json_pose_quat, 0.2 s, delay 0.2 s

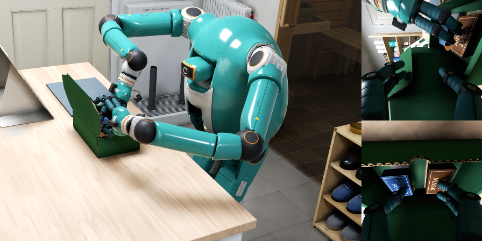R 487 1 65, 48 7 -88, -6 100 5, 62, tips 0 -40 146, 12 40 147, -12 39 147. L 542 86 146, 21 -97 -16, 6 18 -98, 68, tips 0 45 146, 12 -42 147, -12 -38 147. Base. Camera 1115 1517 900, -47 -77 -44, -87 49 7
{"right": {"position": [0.487, 0.001, 0.065], "rotation": [0.247, -0.020, 0.968, 0.033], "gripper": 0.062, "thumb": [0.000, -0.040, 0.146], "index": [0.012, 0.040, 0.147], "middle": [-0.012, 0.039, 0.147]}, "left": {"position": [0.542, 0.086, 0.146], "rotation": [0.098, -0.046, 0.760, -0.640], "gripper": 0.068, "thumb": [0.000, 0.045, 0.146], "index": [0.012, -0.042, 0.147], "middle": [-0.012, -0.038, 0.147]}, "base": [0.000, 0.000, 0.000]}

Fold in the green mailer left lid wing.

{"right": {"position": [0.487, 0.000, 0.054], "rotation": [0.239, -0.018, 0.970, 0.039], "gripper": 0.066, "thumb": [0.000, -0.043, 0.147], "index": [0.012, 0.041, 0.147]}, "left": {"position": [0.537, 0.125, 0.158], "rotation": [0.122, -0.006, 0.758, -0.641], "gripper": 0.043, "thumb": [0.000, 0.028, 0.143], "index": [0.012, -0.029, 0.145], "middle": [-0.012, -0.025, 0.144]}}
